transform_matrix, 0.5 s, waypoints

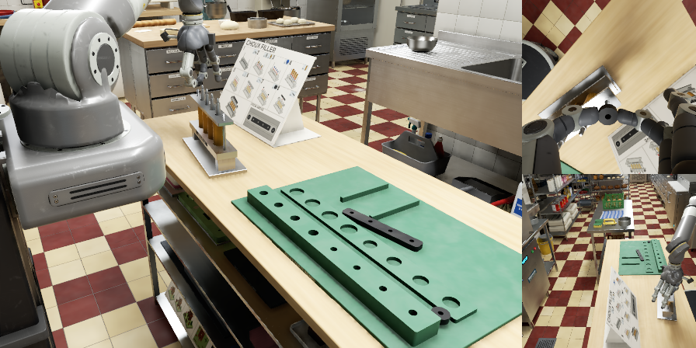R 498 609 1028, 2 2 -100, 73 68 3, 23, tips 0 -26 158, 30 94 177, 0 21 160, -30 94 176. Base. Camera -19 -650 1375, 46 78 -44, 86 -51 0
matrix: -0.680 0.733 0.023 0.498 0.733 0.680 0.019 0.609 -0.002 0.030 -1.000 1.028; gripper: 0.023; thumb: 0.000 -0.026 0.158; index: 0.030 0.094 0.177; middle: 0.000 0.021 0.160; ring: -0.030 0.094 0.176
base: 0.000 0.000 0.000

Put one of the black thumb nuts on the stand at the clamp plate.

matrix: -0.680 0.733 0.023 0.498 0.733 0.680 0.019 0.608 -0.002 0.030 -1.000 1.016; gripper: 0.009; thumb: 0.000 -0.019 0.155; middle: 0.000 0.010 0.155
